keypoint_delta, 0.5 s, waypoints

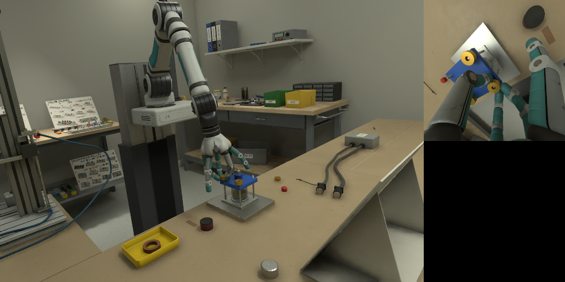R 10 350 882, 17 99 -1, -62 12 78, 23, tips 0 -20 147, 89 -29 145, 13 13 146, -2 20 145, -89 -29 145. Camera 465, -2 25 97, 100 8 0

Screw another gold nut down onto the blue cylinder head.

R501500500506500494494502509t500496499i515495491m500508500r490500501l484495491
